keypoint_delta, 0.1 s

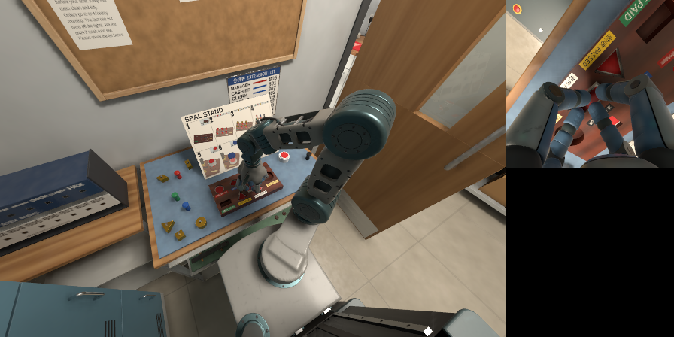R -2 618 386, 0 100 1, -41 -1 91, 4, tips 0 -11 155, 24 0 156, 0 11 155, -24 0 156. Base. Head -26 52. Camera 694, 0 79 61, 100 0 0

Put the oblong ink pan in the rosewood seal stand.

R451500475498500502502500494t500508495i487500494m500487492r513500494 B500500500
